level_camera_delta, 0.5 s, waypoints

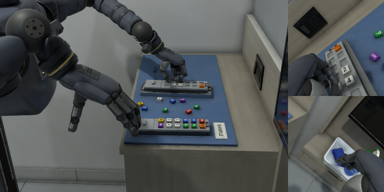R -89 382 610, 0 100 0, 100 0 0, 96, tips 15 -12 123, 21 106 124, 4 106 125, -13 107 122, -28 104 102. L 96 603 1251, 6 100 0, -100 6 7, 0, tips 16 -41 104, 20 -52 105, 7 -44 74, -10 -40 66, -21 -39 60. Base. Camera 643, -1 47 89, 100 3 0

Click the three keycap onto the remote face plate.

R504501502500500500500 L498506502500500502501t501502502i499498502m500500500r500500499l500500500 B500500500
